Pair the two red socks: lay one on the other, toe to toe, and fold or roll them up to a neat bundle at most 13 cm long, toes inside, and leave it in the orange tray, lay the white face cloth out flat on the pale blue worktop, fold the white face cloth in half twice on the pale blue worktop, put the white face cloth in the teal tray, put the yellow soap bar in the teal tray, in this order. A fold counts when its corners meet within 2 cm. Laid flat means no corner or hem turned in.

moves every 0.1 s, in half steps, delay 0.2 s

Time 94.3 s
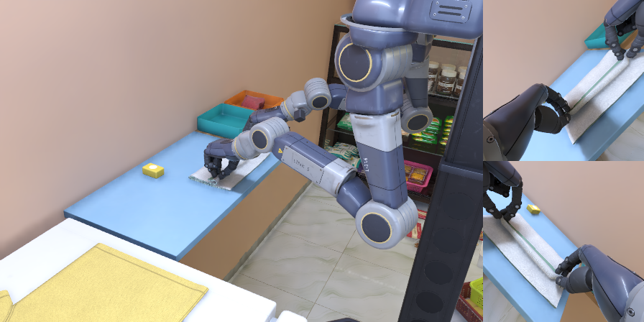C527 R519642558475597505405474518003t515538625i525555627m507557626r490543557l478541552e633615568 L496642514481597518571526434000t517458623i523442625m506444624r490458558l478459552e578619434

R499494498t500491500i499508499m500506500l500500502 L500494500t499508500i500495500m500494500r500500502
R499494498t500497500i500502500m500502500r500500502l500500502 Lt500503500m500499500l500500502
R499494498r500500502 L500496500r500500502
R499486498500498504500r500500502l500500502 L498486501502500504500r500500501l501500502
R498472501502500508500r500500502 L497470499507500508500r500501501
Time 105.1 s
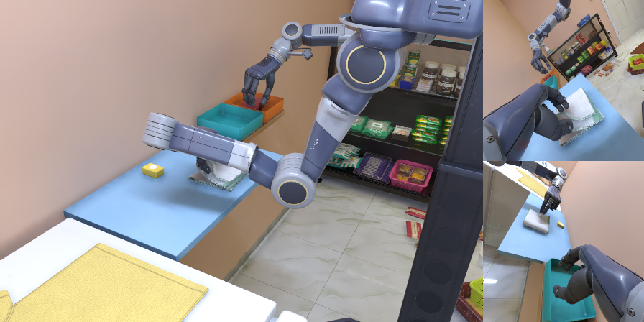C527 R522622597487599489425483436038t515521624i524573626m506573625r490540566l479539560e621570614 L491635515518593533454537419027t515474624i524432625m506432625r490460566l478460559e537617464

R487506430500486500500e467504502 L470476450484472504500e489498481
R488506429500486500500e464502501 L468478449481470503500e488498482
R488506429502486499500e462502501 L468478449481472503500e486496483
R487508430502486499500e458502498 L468478449482472505500e484496484
R487508430500486500500e455504497 L468480449482472505500e483494486
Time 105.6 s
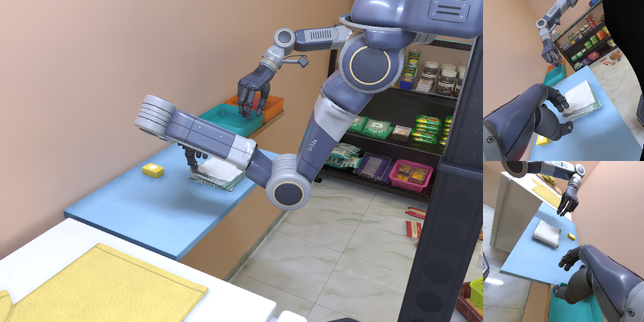C527 R518625576490599488435484426038t515521624i524573626m506573625r490540566l479539560e613570615 L483626501510597523471525408027t515474624i524432625m506432625r490459566l478460559e534616460

R487506430500486500500e454504495 L466480450482472505500e482494487
R487506430502486499500e451502493 L466478450482472505500e481492485
R488506436503488501500e452502492 L470480453484474504500e482492487
R494504460501492502500e472502495 L484488470490484503500
L497494490
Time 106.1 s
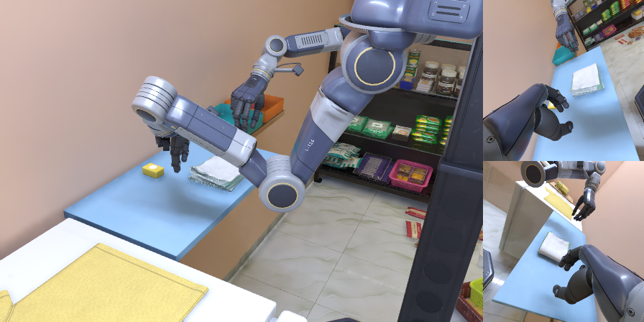C527 R514627557493599488445486417038t515521624i524573626m506573625r490540566l479539560e601571614 L473620486501600508497508400027t515474624i524432625m506432625r490459566l478460559e529614456

hold
L503498501
hold
hold
R479516466496494502500
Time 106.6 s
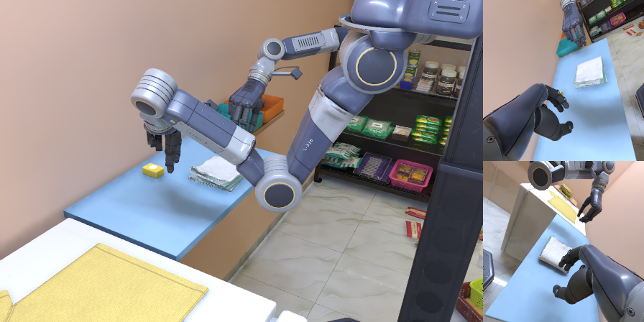C527 R513628552492599488448486415038t515521624i524573626m506573625r490540566l479539560e597571613 L470619482500600504504504400027t515474624i524432625m506432625r490459566l478460559e528614455

R456532433491490505500
R449538419489488506500e430544459
R453536426491488505500e436536458
R474522453495492503500e461524471
Re488510491
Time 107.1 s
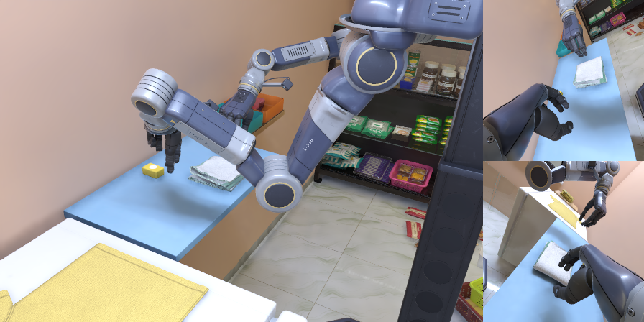C527 R505634540491598482454480413038t515520624i524573626m506573625r490540566l479539560e587578607 L470619482499600504503504400027t515474624i524432625m506432625r490459566l478460559e528613455

hold
R504498503
hold
hold
R502520499
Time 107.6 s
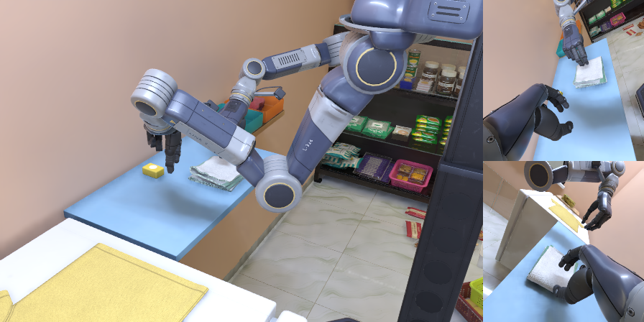C527 R502636534491597480458478412038t515520624i524573626m506573625r490540566l479539560e582581604 L470619482499600504503504400027t515474624i524432625m506432625r490459566l478460559e528614455

R502540499501498502500
R504540498
R502530499
R502516499
hold
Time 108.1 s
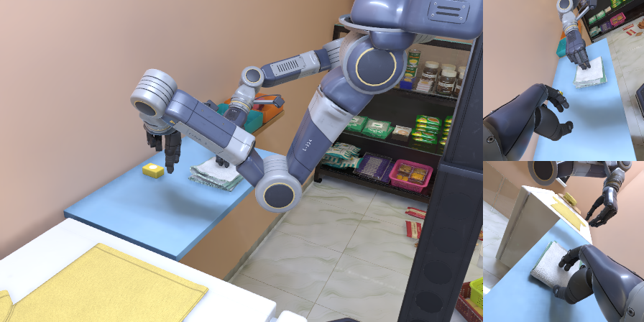C527 R502643534490597480458478412038t515520624i524573626m506573625r490540566l479539560e583585602 L470619482500600504503504400027t515474624i524432625m506432625r490459566l478460559e528614455

R503504501500500500500
hold
Rt500504500i500495500m500496500
R502504499t500505500
R501504497i500494500m500495500e496496500
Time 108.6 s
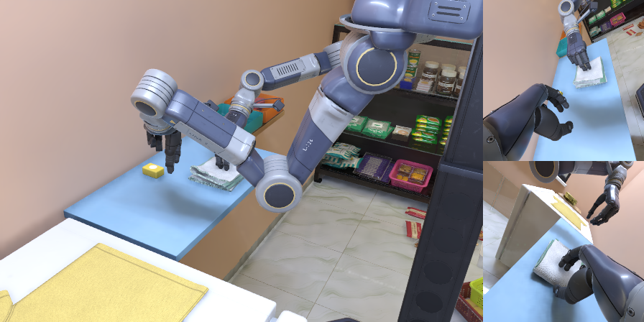C527 R502645534490597479458477412038t515521624i524574626m506574625r490540566l479539560e583586601 L470619482500600504503504400027t515474624i524432625m506432625r490459566l478460559e528614455

Rt500504500i500493500m500495500
R501502497t500504500m500495500
Ri499493499m500495500
R504504498t500504500i499492499m500495500
R504504498t500505500i499492499m500494500
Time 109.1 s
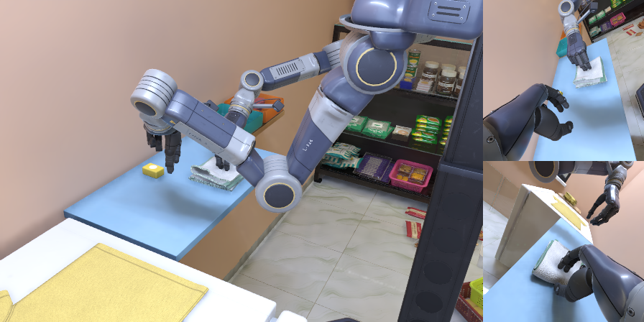C527 R501645533490597479458477412028t515526624i524568626m506569625r490540566l479539560e582585601 L470619482500600504503504400027t515474624i524432625m506432625r490459566l478460559e528614455

R501504497
Rt500506499i500498499m500494499
Rt500501499m500493499
R502506499m500496499
R503506496t501506499i499495499m500496498
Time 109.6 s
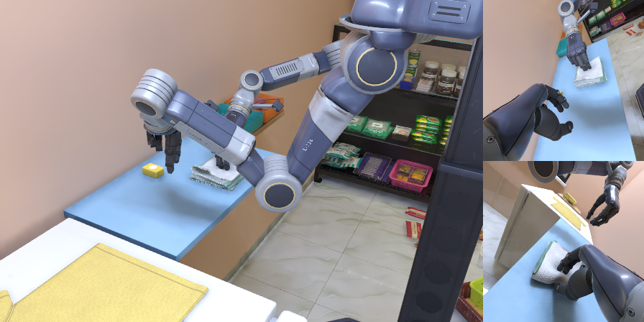C527 R501644533490597479458477412021t514528625i524563626m507565626r490540566l479539560e582585601 L470619482499600504503504400027t515474624i524432625m506432625r490459566l478460559e528614455

Rt502513497i499492498m499494497r500500497l500500497
Rt502517496i499491498m499493497
R502506499r500500497l501500497
Rr500500497l501501497
hold
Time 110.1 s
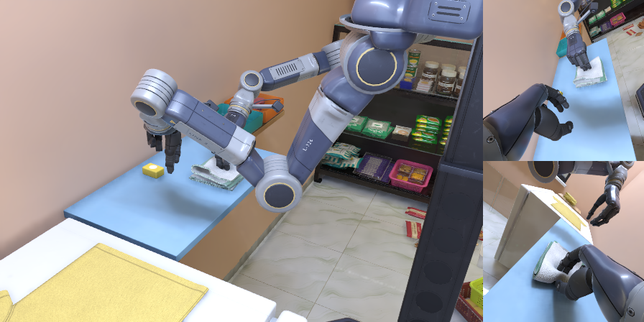C527 R501645532490597479458477412016t515532624i524562625m506563625r490540564l479539557e582585600 L470619482500600504503504400027t515474624i524432625m506432625r490459566l478460559e528614455

Rr500500497l500500498
Rr500500497l500500498
Rl500500498
Ri498492498m500493498r500501497l500501498
Rl500501498
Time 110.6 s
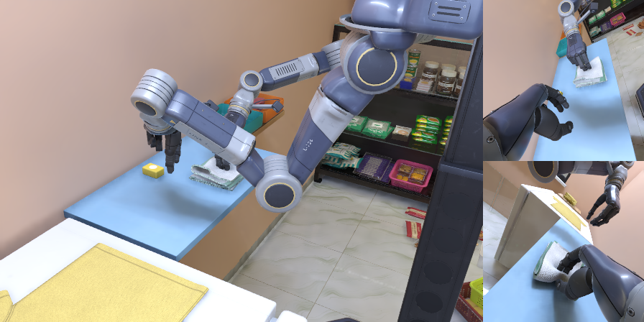C527 R501645532490597479458477412014t515533624i524561625m506562625r490540559l479540554e581585600 L470619482499600504503504400027t515474624i524432625m506432625r490459566l478460559e528614455

hold
Rr499501499l500501499
Rt501513496i499492497
R504500503r499502499
R506480511
R506458524
R498454547502502499500e509470520
R486460567502504499500i499493498e502470517
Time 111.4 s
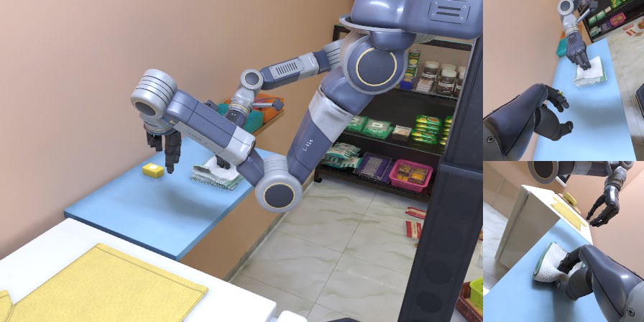C527 R501643533490597479458477412013t515533623i523560625m506561625r490543556l478542551e582585601 L470619482500600504503504400027t515474624i524432625m506432625r490459566l478460559e528614455

R474468582502504499500e497476511
R467474591504504498500e489480506
R465476594504506498500e484478504
R467476593504506498500i499493498e480478502
R470476591504504498500e476478497
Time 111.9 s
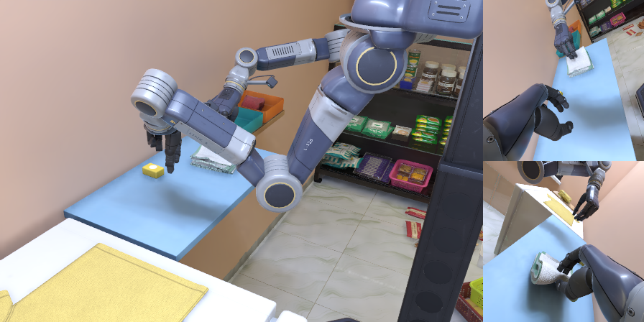C527 R496633552490598482455479413012t514533624i524559625m506561625r490543556l478542551e583578605 L470619482499600504503504400027t515474624i524432625m506432625r490459566l478460559e528614455

R476478590504504498500e477478496
R495488587504504500500m499494498e488482502
R514500584504502498500e500488504
R528506580505500497500e506492506
R530506572505500497500i499493498e507494505
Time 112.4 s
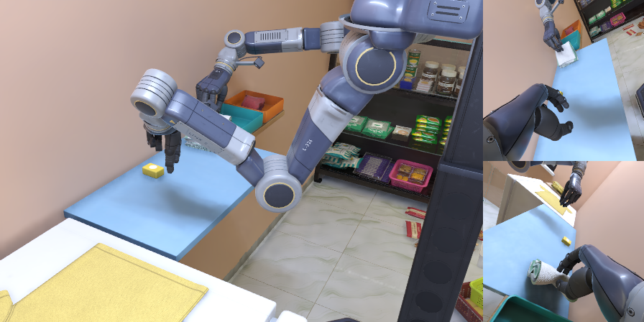C527 R488628578491598485451482414012t514533624i524559625m506561625r490543556l478542551e579572606 L470619482500600504503504400027t515474624i524432625m506432625r490459566l478460559e528614455

R521504543e504496503
hold
R502500499m500494497
Rt503513496
hold
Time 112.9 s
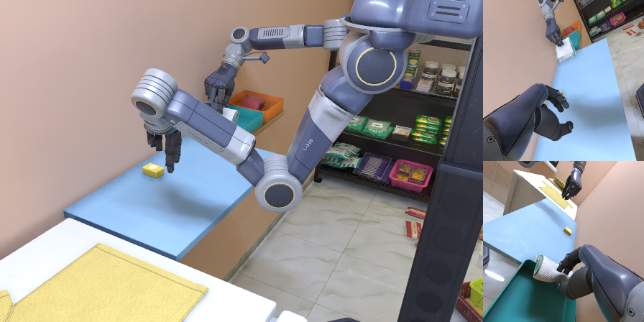C527 R493629593493599487451485414012t514533624i524558625m506560625r490543556l478542551e581571607 L470619482499600504503504400027t515474624i524432625m506432625r490459566l478460559e528614455

Rm500494498
R503498501
R512502518504500498500
R525508541505500497500
R533510552507500496500
R534510554509500495500t502514496
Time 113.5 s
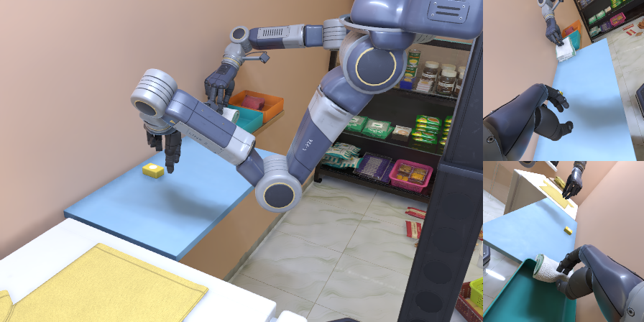C527 R494630595493599489451487414012t514533624i524558625m506560625r490543556l478542551e581570608 L470619482500600504503504400027t515474624i524432625m506432625r490459566l478460559e528614455

R531510553509500495500
R530512550511500494500e499488503
R525514541512500493500i498493498e495486503
R521514534514500492500e491492500
R515518524512500493500e494496497
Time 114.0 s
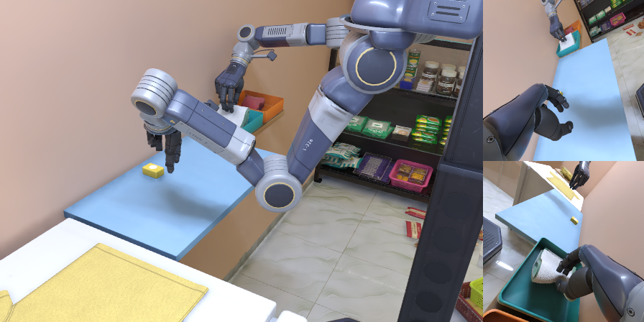C527 R502633610498600496450496413012t514533624i524558625m506560625r490543556l478542551e583569609 L470619482499600504503504400027t515474624i524432625m506432625r490459566l478460559e528614455

R508522511511500494500
R503526501507500496500
R502528495505500497500
R502520495m500494498
hold
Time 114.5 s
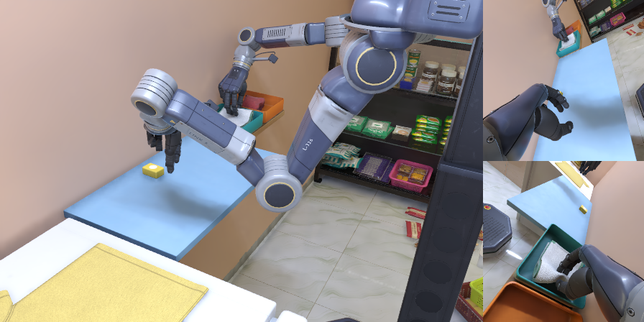C527 R505639616503600506450507413011t514532624i523558625m506559625r490543556l478542551e582569609 L470619482499600504503504400027t515474624i524432625m506432625r490459566l478460559e528614455

Ri499493498
Rt503515496
hold
R501500497t502512497i500497499m499497499r500500501l500500501
R500498496t501502499i500505500m500504500r500499504
Rt501494500i500511500m500510501r500498508l501498504
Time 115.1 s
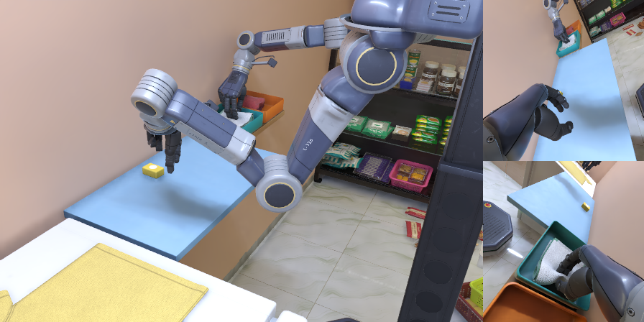C527 R505641616504600508450508414011t514532624i523557625m507558625r490543556l478542551e581570608 L470619482500600504503504400027t515474624i524432625m506432625r490459566l478460559e528614455

R500498496t501493500i500512500m500510501r500498505l501497507
R499496494t501493500i500510500m500509501r500500503l501498506
Ri500507500m500507500r500500502
R502496495t500499500i500505500l500500502
R502494495r500500502
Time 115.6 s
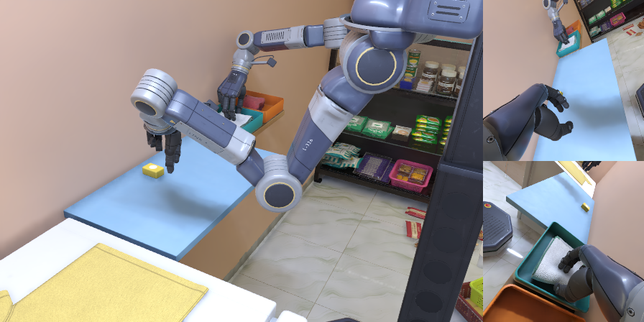C527 R505641615504600507451508414030t515524624i524569625m506569626r490541563l479539558e581569608 L470619482500600504503504400027t515474624i524432625m506432625r490459566l478460559e528614455

R501490497t500501500i500501500r500500502
R501484497i500499500
R501466497i500497500m500498500r500499501
R503446496m500497500
R503434496i500498500e507464512
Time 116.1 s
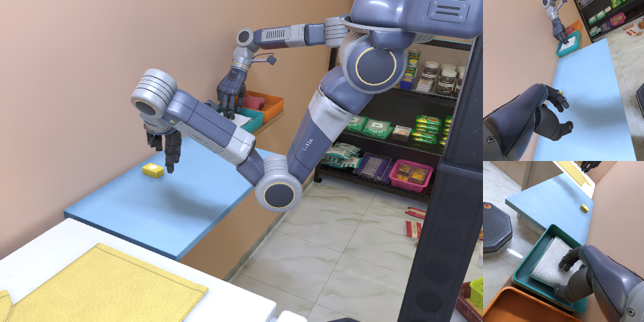C527 R504639615504600507451508413034t515524624i524573625m506573625r490541565l478539560e582569609 L470619482500600504503504400027t515474624i524432625m506432625r490459566l478460559e528614455

R500432496i500499500
R501452497
hold
hold
hold
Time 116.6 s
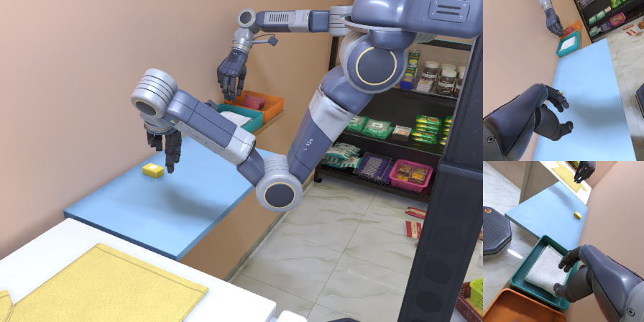C527 R504624614504600508450508414031t515524624i523570625m506570625r490540566l478539560e584561612 L470619482499600504503504400027t515474624i524432625m506432625r490459566l478460559e528613455

R485496469500514500500t500497500i500503500m500503500
R468494438499530503500t500489500i500511500m500511500
R462494427498536505500t500484500i500516500m500516500e512500505
R462496430498536505500t500486500e504494503
R462496430498536505500e496494500
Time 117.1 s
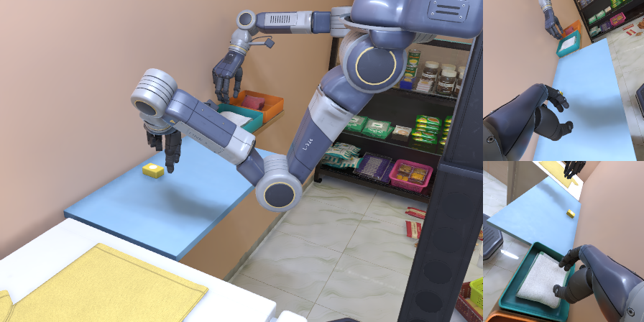C527 R500623606504600506438507422043t515519625i524576625m506576625r490540566l478539560e586562612 L470619482500600504503504400027t515474624i524432625m506432625r490459566l478460559e528613455

R462498430498536505500e487492498
R462498430500534504500i500501500m500501500e479486495
R462496430500534504500e468476492
R462496430497536504500
R462498430497536504500
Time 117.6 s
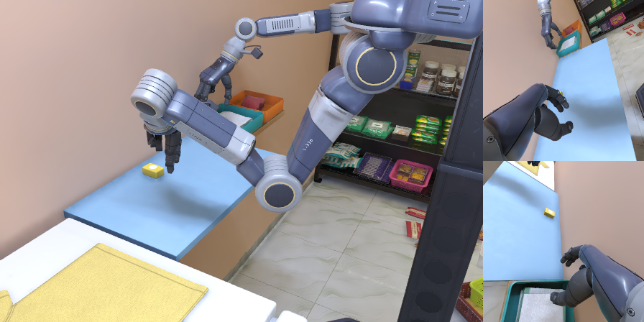C527 R489623586502600505416504446064t515507624i524586625m506586625r490540566l478539560e584559612 L470619482500600504503504400027t515474624i524432625m506432625r490459566l478460559e528614455

R462500430498536505500
R462498430498536505500e440462469
R462498430497536504500
R462498430498536505500
R464498431500536504500
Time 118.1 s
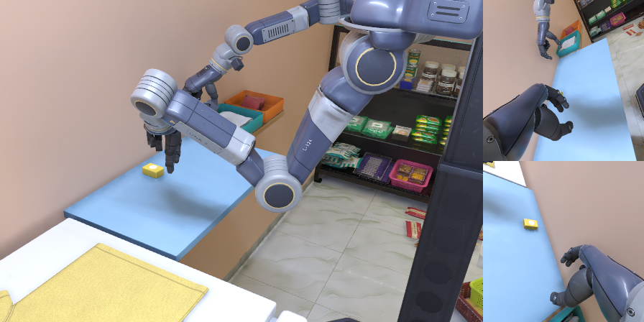C527 R477623567500600503403500477064t515507624i524586625m506586625r490540566l478539560e572550607 L470619482500600504503504400027t515474624i524432625m506432625r490459566l478460559e528614455

R463498432500536504500e434498442
R461498433498536505500e436502437
R463498432497536504500e439508431
R464498431497536504500e443514424 Le494502501
R463500432498536505500e444516414
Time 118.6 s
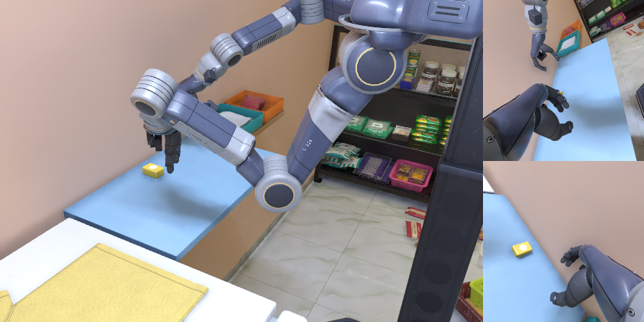C527 R466623548497600503401497511064t515507624i524586625m506586625r490540566l478539560e555547592 L470619482500600504503504400027t515474624i524432625m506432625r490459566l478460559e528614455

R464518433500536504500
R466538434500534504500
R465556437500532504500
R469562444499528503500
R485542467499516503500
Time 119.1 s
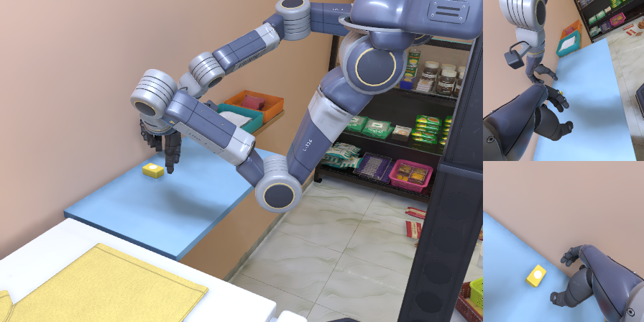C527 R456629529495600503410494543064t515507624i524586625m506586625r490540566l478539560e541553568 L470619482500600504503504400027t515474624i524432625m506432625r490459566l478460559e528614455

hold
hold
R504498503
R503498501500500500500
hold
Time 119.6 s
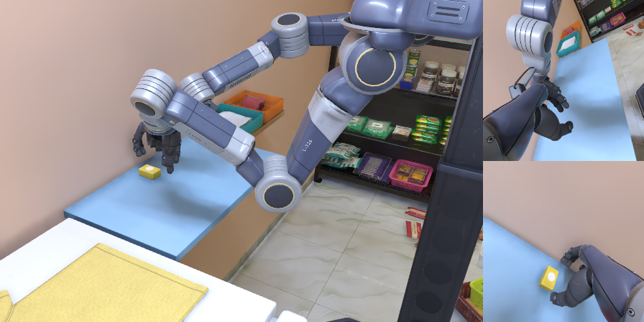C527 R452636523494600504415493552064t515507624i524586625m506586625r490540566l478539560e539561553 L470619482500600504503504400027t515474624i524432625m506432625r490459566l478460559e528614455

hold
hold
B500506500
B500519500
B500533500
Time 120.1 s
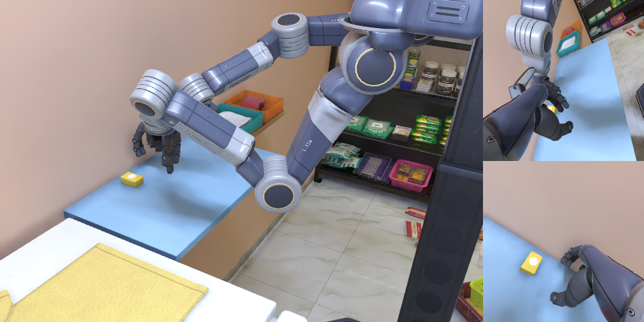C527 R452636523494600504415493552064t515507624i524586625m506586625r490540566l478539560e539561552 L470619482500600504503504400027t515474624i524432625m506432625r490459566l478460559e528614455

B500542500
B500544500
B500537500
B500524499
B500509499
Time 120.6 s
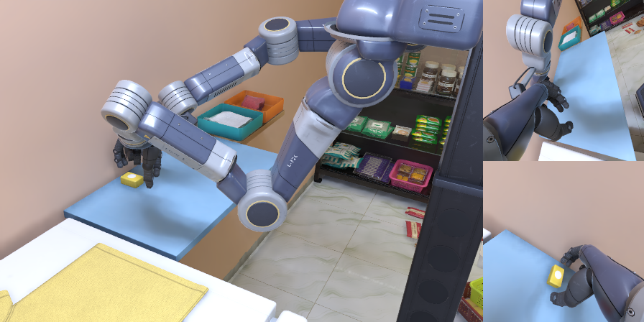C527 R444636507494600504415493552064t515507624i524586625m506586625r490540566l478539560e530561537 L462619466500600504504504400027t515474624i524432625m506432625r490459566l478460559e520614439

hold
hold
hold
hold
hold
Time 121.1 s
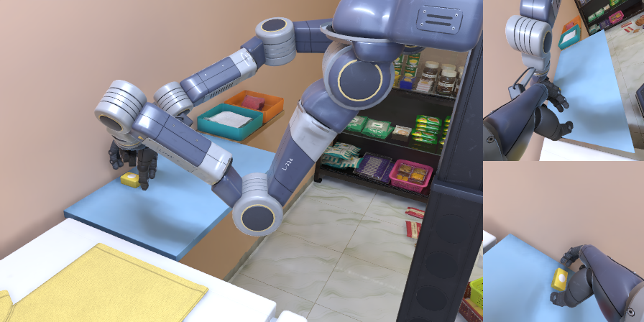C527 R442636504494600503415493553064t515507624i524586625m506586625r490540566l478539560e528561532 L460618463499600503503503400027t515474624i524432625m506432625r490459566l478460559e517614434

hold
hold
hold
R504498503
R503498501501496502500t500505500i500495500m500495500
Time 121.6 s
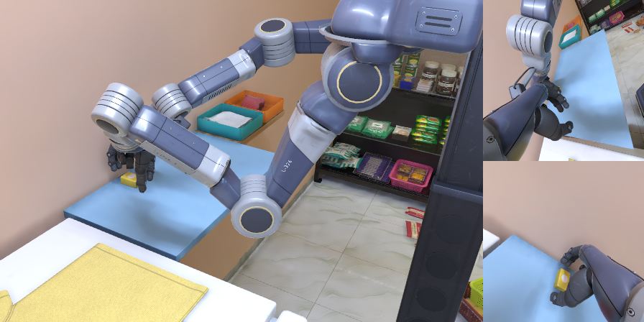C527 R441636502494600504415493552064t515507624i524586625m506586625r490540566l478539560e528561531 L459619461500600504503504400027t515474624i524432625m506432625r490459566l478460559e517614434

R505498502504484503500
R508496507506472503500i500495500m500495500
R508496510507468505500t500499500i500499500m500500501
R508498511507468505500t500504500i500498500m500498500
R509498509507466505500t500503500
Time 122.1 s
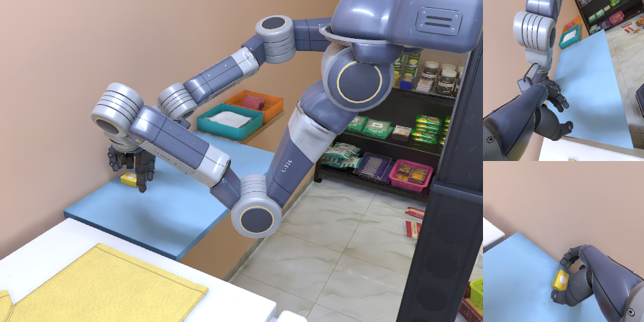C527 R442636503491599506409489539055t515512624i524581625m506581625r490540566l478539560e528560536 L459619461500600504503504400027t515474624i524432625m506432625r490459566l478460559e517614434

R508496507508466507500t500504500i500498500m500497499e508490535
R509498509510466506500t501509499i500494500m500494499r500501498l501501498e508486532
R509498509507466505500t500501500i500499500m500499500r500500501l501500500e512490534
R509496509507468505500t500499500i500501500m500501500r500500501e514492533
R509498509507468505500e510492526
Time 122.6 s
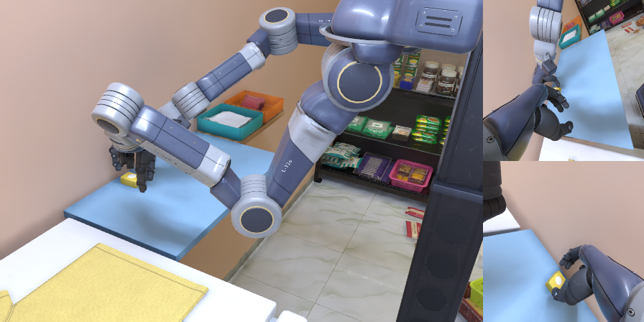C527 R443635506483598510402482507045t515518624i524577625m506577625r490540565l479539559e531558547 L459619461500600504503504400027t515474624i524432625m506432625r490459566l478460559e517614434

R509498509506466503500
R507498508508466502500
R505500504507466501500t500499500
R504502503508466498500
R504502503507466496500e495478496
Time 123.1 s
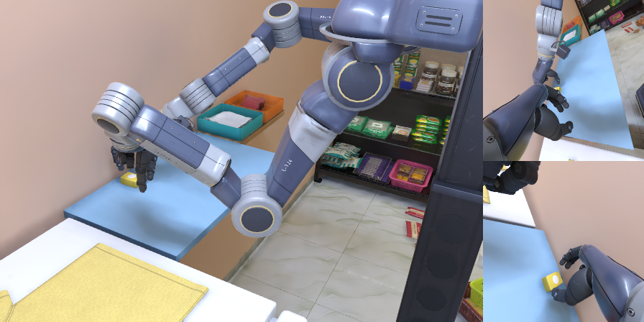C527 R444635508477597511405480477050t515515624i524579625m506579625r490540566l479539560e534555555 L459619461500600504503504400027t515474624i524432625m506432625r490459566l478460559e517614434

R503500501507468496500e498484496
R504500503506470499500
R503498501506470499500
R504500503508470498500
R505502502507468496500
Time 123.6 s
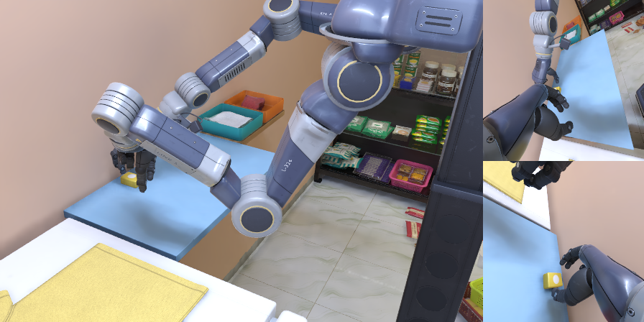C527 R444636508475596511418485445050t515514624i524579625m506579625r490540566l479539560e533550555 L459619461500600504503504400027t515474624i524432625m506432625r490459566l478460559e517614434

R505502502507466496500
R505502502508464498500
R504502503508464498500
R503502501506466499500
R504500500504476500500
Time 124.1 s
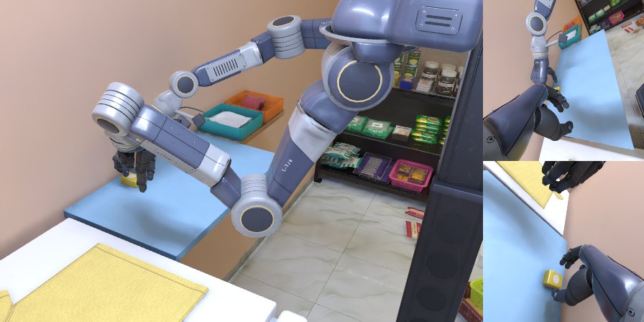C527 R444637509475596510438492422050t515514624i524579625m506579625r490540566l479539560e537563558 L459619462500600504503504400027t515474624i524432625m506432625r490459566l478460559e517614434

hold
R503498501502498499500
hold
hold
hold
